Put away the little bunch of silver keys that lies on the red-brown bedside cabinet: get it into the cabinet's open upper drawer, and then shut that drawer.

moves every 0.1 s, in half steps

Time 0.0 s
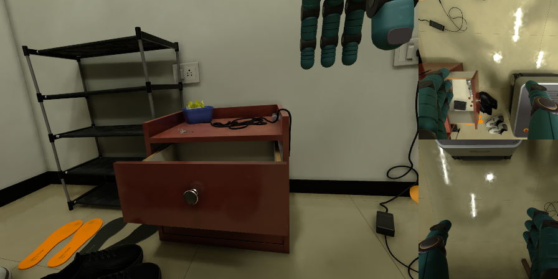C513 R563475211500600500525500597202t500381732i537616735m500616735r463616735e514295173 L548487334500600500475500403202t500620732i537383734m500383734r463383734e529290325

R499496499 L499496499
Li500497499r500497499
Li500483493r500483493
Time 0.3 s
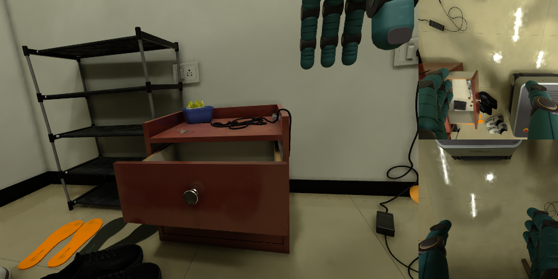C513 R563475211500600500524500597202t500381732i537616735m500616735r463616735e514295173 L548487334499600500476500403202t500620732i537381734m500383734r463381734e529290325

Li500472487r500472487
Li500463478r500463478
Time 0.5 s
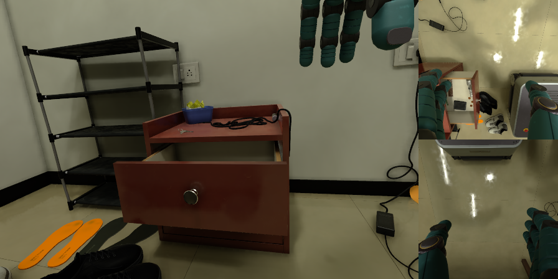C513 R563475211500600500525500597202t500381732i537616735m500616735r463616735e514295173 L548487334499600500476500403202t500620732i537361725m500383734r463361725e529290325

hold
Li500481485r500481485
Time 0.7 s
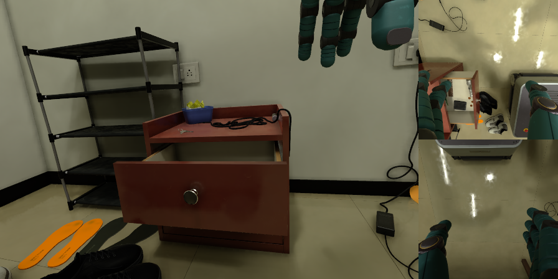C513 R563475211500600500525500597202t500381732i537616735m500616735r463616735e514295173 L548487334499600500476500403202t500620732i537343713m500383734r463343713e529290325

Li500490492r500490492
hold
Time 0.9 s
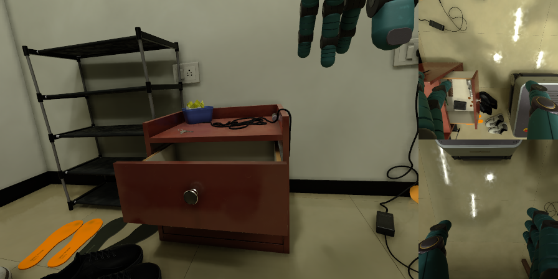C513 R563475211500600500525500597202t500381732i537616735m500616735r463616735e514295173 L548487334499600500476500403202t500620732i537336707m500383734r463336707e529290325

Lt500499500m500501500
L493498507t500494500m500506500
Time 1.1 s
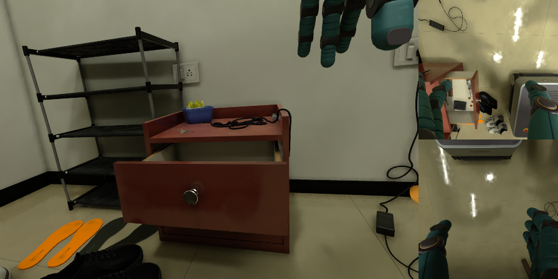C513 R563475211500600500525500597202t500381732i537616735m500616735r463616735e514295173 L548487334499600500476500403202t500619732i537335706m500383735r463335706e529290325

L486500517500504500500t500489500m500512500
L476502533500506500500t500489500m500512500
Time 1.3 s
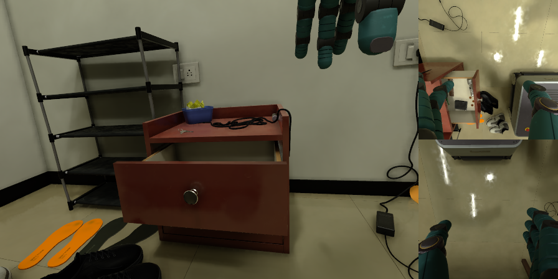C513 R564475211500600500524500597202t500381732i537616735m500616735r463616735e514295173 L547488336499600500474500404190t500611732i537336707m500393735r463336707e529291326

R497496500 L469504545501508499500t500490500m500511500
L461506557501510499500t500493500m500511500
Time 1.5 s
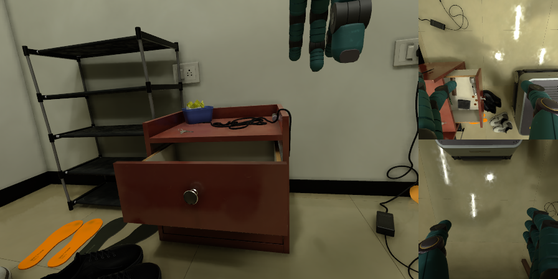C513 R563475211500600500525500597202t500381732i537616735m500616735r463616735e514295173 L543489342499600501470500404177t500605732i537336707m500400735r463336707e527291330

L455508565499512499500t500494500m500511500
L449508571499512499500t500494499m500511499
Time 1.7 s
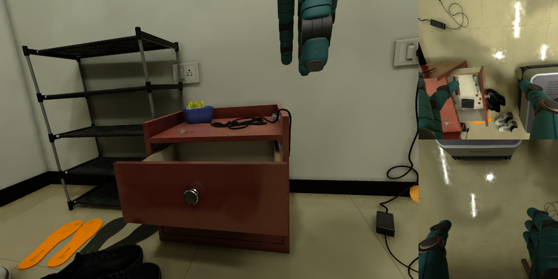C513 R563475211500600500525500597202t500381732i537616735m500616735r463616735e514295173 L540490347500600500467500406169t500603733i537336707m500405735r463336707e524292337

L447508577500512500500t500493499m500511499
L448508575500514500500t500492499m500512500
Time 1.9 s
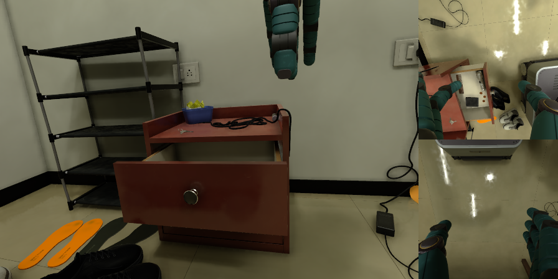C513 R563475211500600500525500597202t500381732i537616735m500616735r463616735e514295173 L533492357499600500461500408155t500598732i537336707m500414734r463336707e520294345

R499498499 L449510577500514500500t500491500m500513501
L447510577501512499500t500491500m500513501
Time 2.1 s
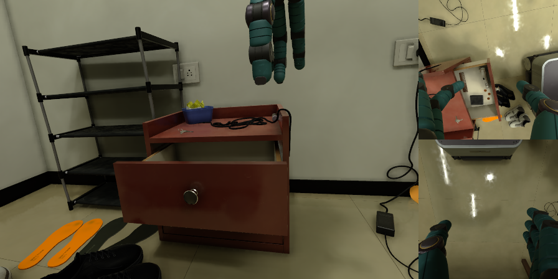C513 R563475211500600500524500597202t500381732i537616735m500616735r463616735e514295173 L528493365499600500456500410142t500593732i537336707m500422735r463336707e516295352

L448510575501512499500t500491500m500512500
L448510575501512499500t500491500m500511500
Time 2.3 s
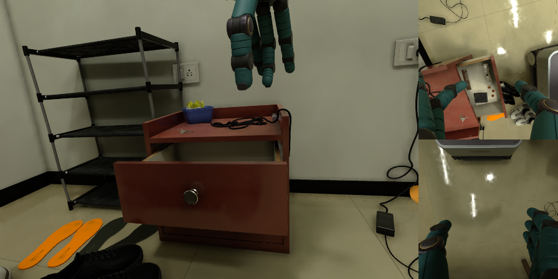C513 R563475211500600500524500597202t500381732i537616735m500616735r463616735e514295173 L524494371500600501452500412133t500589732i537336707m500428735r463336707e511297359

L448510575500512500500t500490500m500512500
L447508577500512500500t500490500m500512500
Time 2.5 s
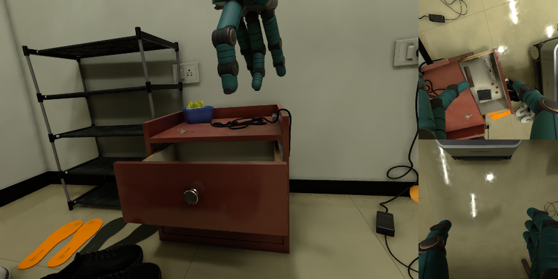C513 R563475211500600500524500597202t500381732i537616735m500616735r463616735e514295173 L517496381499600500447500415118t500582732i537336707m500437735r463336707e505298366

L447508577500512497500t500489500m500512500
L448508575500512497500t500489500m500512500
